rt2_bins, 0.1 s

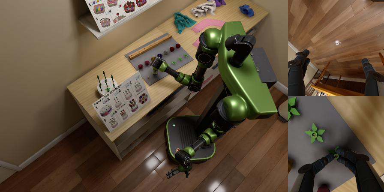R 356 -419 851, 1 3 -100, 12 99 3, 3, tips 0 -12 142, 12 8 145, -12 9 145. L 281 428 804, 33 34 -88, -94 6 -33, 126, tips 0 75 145, 12 -74 147, -12 -74 147. Base. Camera 546 596 2367, -4 -46 -88, -100 8 1

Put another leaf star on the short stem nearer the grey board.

0 129 128 132 128 128 128 255 128 128 128 128 128 128 128 128 128 128 128 128 128 128 128 0 128 128 128 128 128 128 128 128 128 128 128 128
